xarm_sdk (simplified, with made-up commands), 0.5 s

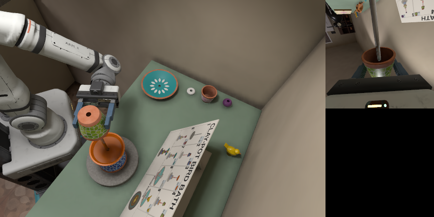R 285 -246 348, -40 -90 18, 91 -40 0, 70. Base. Camera 341 -541 859, 22 45 -86, 92 -39 3
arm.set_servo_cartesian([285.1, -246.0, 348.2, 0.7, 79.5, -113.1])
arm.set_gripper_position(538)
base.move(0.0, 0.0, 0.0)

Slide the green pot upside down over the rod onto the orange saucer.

arm.set_servo_cartesian([285.9, -246.6, 322.8, 0.9, 79.7, -113.0])
arm.set_gripper_position(448)
base.move(0.1, 0.0, 0.0)
